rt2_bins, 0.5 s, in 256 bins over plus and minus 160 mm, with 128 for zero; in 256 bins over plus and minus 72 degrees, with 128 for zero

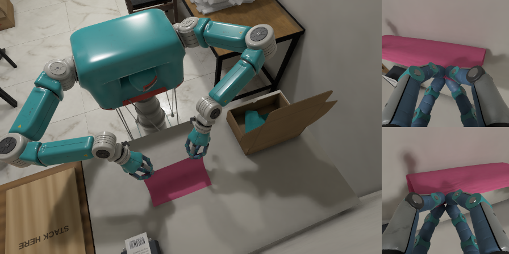R 493 -92 108, 34 42 -84, 55 64 54, 6, tips 0 -10 123, 9 0 122, 0 10 123, -10 0 123. L 497 89 108, 32 -42 -85, -54 66 -53, 4, tips 0 9 123, 9 0 122, 0 -9 123, -9 0 123. Base. Camera 811 -25 944, -46 16 -88, 39 92 -3

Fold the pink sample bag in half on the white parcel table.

0 80 129 87 128 111 128 246 128 128 128 128 128 128 128 128 128 128 128 128 79 128 88 128 112 128 255 128 128 128 128 128 128 128 128 128 128 128 128 128 128 128
